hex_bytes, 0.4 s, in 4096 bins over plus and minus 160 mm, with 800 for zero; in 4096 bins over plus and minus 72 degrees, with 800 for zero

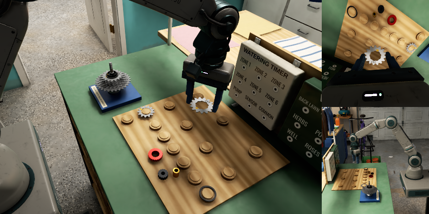R 115 430 493, -1 100 -2, -89 1 46, 61. Base. Camera 1461, 1 67 74, 100 -1 0

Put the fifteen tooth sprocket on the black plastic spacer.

6DED2379480B82E859898800800800
